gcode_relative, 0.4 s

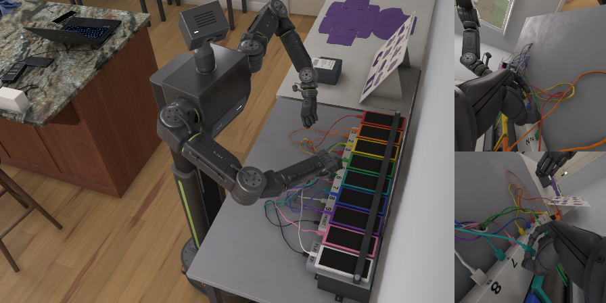R 462 144 99, 23 10 -97, -39 92 0, 2, tips 15 28 90, 18 48 91, 6 38 52, -8 37 46, -18 36 42. L 266 336 113, 36 4 -93, -19 98 -3, 13, tips 14 -22 90, 14 -58 92, 6 -37 63, -9 -34 56, -18 -33 50. Base. Camera 918 -864 1370, -49 51 -71, 79 60 -11

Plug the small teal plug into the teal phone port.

T1 G91 G1 X7.7 Y0.5 Z-0.8 A2.8 B0.8 C-3.2 S0.0
T2 G91 G1 X0.0 Y0.0 Z0.0 A0.0 B0.0 C0.0 S13.0
